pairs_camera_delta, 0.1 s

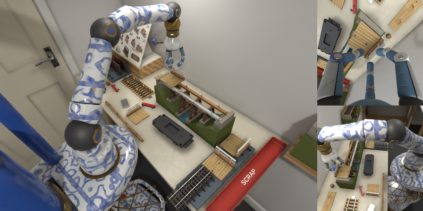R 77 -216 946, 8 72 69, 68 -55 49, 34, tips 0 -25 146, 22 12 146, -22 13 146. Base. Camera 778, -10 -70 -71

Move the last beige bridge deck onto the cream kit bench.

position x=+19 y=-4 z=+5 rotation rx=+0.8 ry=+4.4 rz=+4.3 grip=-1 thumb thumb_x=+0 thumb_y=+0 thumb_z=+0 index index_x=+0 index_y=+0 index_z=+0 middle middle_x=+1 middle_y=+0 middle_z=+0 | base forward=+0 left=+0 turn_left=+0.0
